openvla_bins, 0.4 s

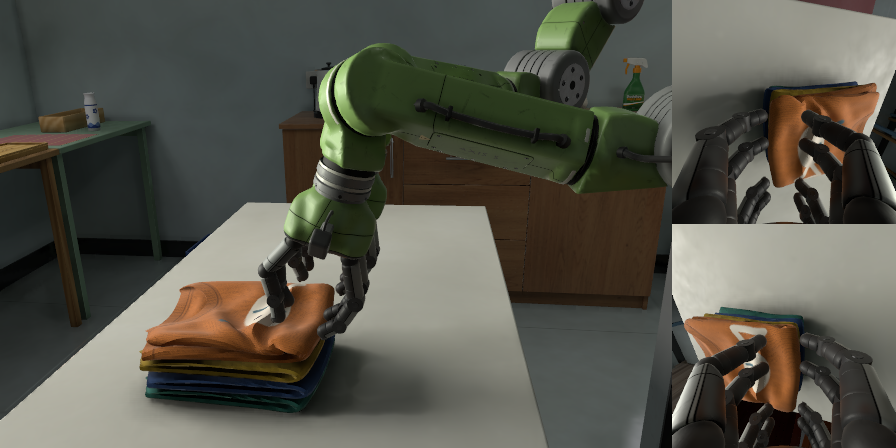R -14 64 762, -27 91 31, 95 31 -8, 37, tips 18 -27 147, 18 26 147, -18 27 147, -18 -26 147. L -33 99 655, -26 89 39, -95 -31 8, 37, tips 19 27 147, 18 -27 147, -18 -26 147, -18 26 147. Base. Camera 413, -3 -95 -31

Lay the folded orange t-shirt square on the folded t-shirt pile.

128 110 125 127 129 126 144 128 112 128 128 144 128 128 143 128 128 113 128 127 112 120 127 129 126 143 128 143 128 128 113 128 128 112 128 128 143 128 128 128 128
